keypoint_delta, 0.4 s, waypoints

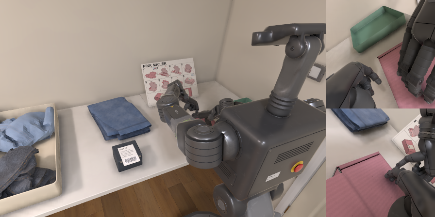R 250 719 857, -1 100 1, -70 -1 71, 96, tips 16 -29 113, 21 121 114, 4 122 115, -13 123 112, -29 118 91. L 207 724 990, 6 99 -13, -92 0 -38, 40, tips 15 -9 124, 15 -84 125, 6 -44 74, -10 -40 66, -21 -39 60. Base. Camera 791, 3 57 82, 100 -5 0

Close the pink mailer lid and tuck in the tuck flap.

R501506490488506511490491512t499514507i500491503m500496501r500500499l500500500 L500500493499500501500500500t500501500i500500500m500500500r500500500l500500500 B500500500
